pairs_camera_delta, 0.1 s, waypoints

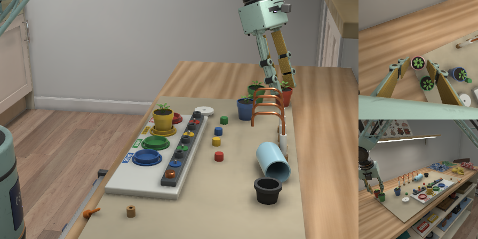R 297 -105 1536, 29 95 11, -66 28 -70, 65. Base. Camera 1412, -1 -93 -37

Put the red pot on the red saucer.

position x=+0 y=+4 z=+2 rotation rx=+0.5 ry=+0.2 rz=-0.2 grip=-19 | base forward=+0 left=+0 turn_left=+0.0
